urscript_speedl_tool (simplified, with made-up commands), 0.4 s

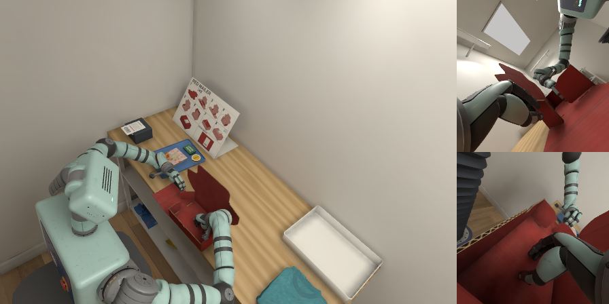R 7 1197 702, 0 100 0, -69 0 73, 31, tips 13 17 105, 18 61 105, 3 61 105. L -102 1159 889, 57 58 -58, -40 81 42, 4, tips 12 -31 105, 17 -48 105, 4 -48 105. Base. Camera 2012, 8 70 71, 99 -11 0

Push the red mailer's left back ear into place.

right: speedl(in_tool([0.000, -0.001, 0.000, 0.00, 0.00, 0.00]), a=5)
right: rq_move(163)
right: set_thumb([0.000, 0.000, 0.000])
right: set_index([0.000, 0.000, 0.000])
right: set_middle([0.000, 0.000, 0.000])
left: speedl(in_tool([0.028, -0.043, 0.085, -0.09, -0.08, -0.08]), a=5)
left: rq_move(240)
left: set_thumb([0.000, 0.000, 0.000])
left: set_index([0.000, 0.000, 0.000])
left: set_middle([0.000, 0.000, 0.000])
set_base([0.000, 0.000, 0.000])
